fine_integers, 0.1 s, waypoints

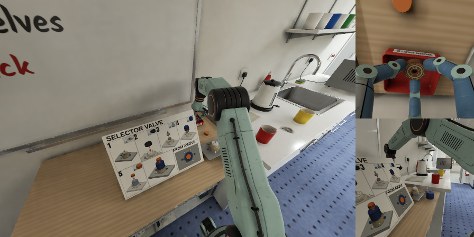R 547 -280 82, 1 0 -100, 51 86 0, 29, tips 0 -23 146, 21 12 146, -18 11 146. Base. Camera 49 167 609, 67 -39 -63, -50 -86 0
54687,-28000,8229,8264,30220,36,2901,0,-2263,14592,2056,1160,14558,-1820,1102,14585,0,0,0

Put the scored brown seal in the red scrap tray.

59670,-28703,6091,9842,29541,-12,1493,0,-1401,14258,954,459,14058,-720,304,13985,-4,14,-1
